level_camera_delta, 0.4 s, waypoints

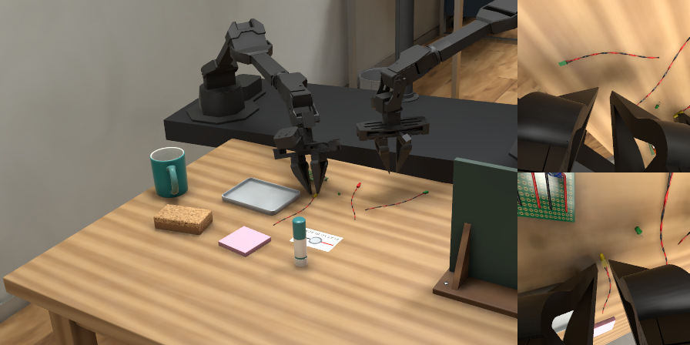R 66 773 1517, 9 91 -41, 89 -26 -38, 15. L 241 725 1504, 0 100 1, -100 0 -10, 16. Camera 791, -3 43 90, 100 7 0

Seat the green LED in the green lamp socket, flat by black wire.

R490420550499500499500 L460490510492499520500
